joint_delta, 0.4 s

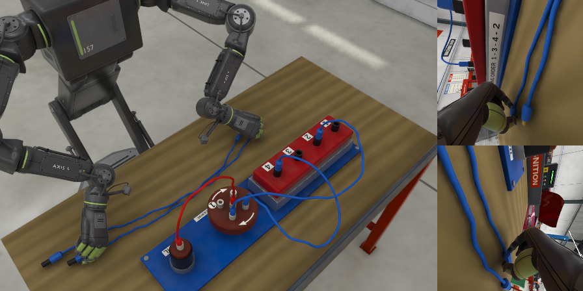R joints 77 44 -117 96 24 -86 69, 497 -371 15, -11 -70 -70, 99 -14 -2, 8, tips 15 30 124, 15 63 125, 6 43 74, -10 40 66, -21 39 60. L joints 78 34 -119 96 31 -95 79, 479 305 13, -16 69 -71, -98 -21 1, 5, tips 15 -32 124, 15 -61 126, 6 -43 74, -10 -40 66, -22 -39 59. Torso joints 440. Base. Camera 1084 -411 1004, -49 44 -76, 67 75 0

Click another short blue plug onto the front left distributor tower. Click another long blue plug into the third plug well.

R506504507508506493498492t503525490i504475489m500500497r500500497l501500497 L504507504507502503498495t502479492i504522491m500500497r500500497l501499497 B500500500
